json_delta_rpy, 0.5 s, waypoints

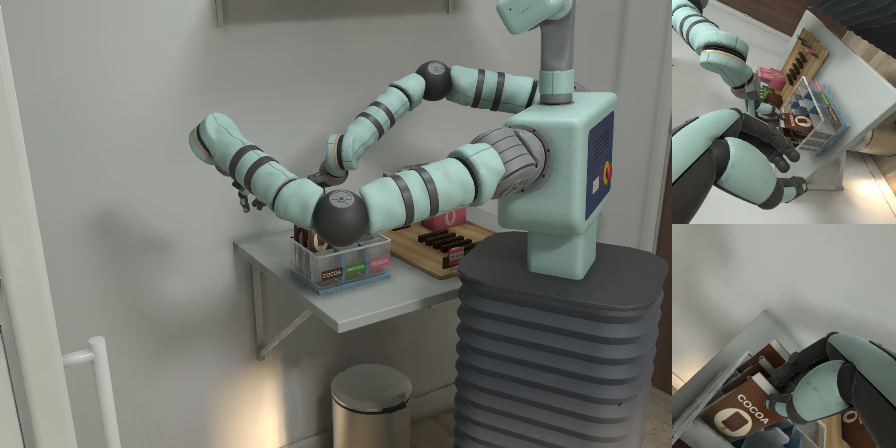R 525 78 182, 7 -4 -100, 86 -50 8, 0, tips 13 34 104, 20 46 105, 6 46 105. L 508 341 280, 33 -16 -93, 23 97 -8, 13, tips 12 -27 104, 21 -53 105, 5 -52 105. Base. Camera -326 1383 701, 49 -80 -33, -86 -52 -2

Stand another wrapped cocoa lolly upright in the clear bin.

{"right": {"position": {"x": -0.2, "y": 0.1, "z": -12.7}, "rotation": {"roll": 0.1, "pitch": -0.1, "yaw": 0.1}, "thumb": {"thumb_x": 1.1, "thumb_y": 13.1, "thumb_z": -5.1}, "index": {"index_x": -1.7, "index_y": -6.4, "index_z": -2.7}, "middle": {"middle_x": -1.0, "middle_y": -7.8, "middle_z": -3.9}}, "left": {"position": {"x": -0.2, "y": -0.2, "z": 0.2}, "thumb": {"thumb_x": -0.1, "thumb_y": 0.0, "thumb_z": 0.0}, "index": {"index_x": 0.0, "index_y": -0.1, "index_z": 0.0}, "middle": {"middle_x": 0.0, "middle_y": -0.2, "middle_z": 0.1}}}
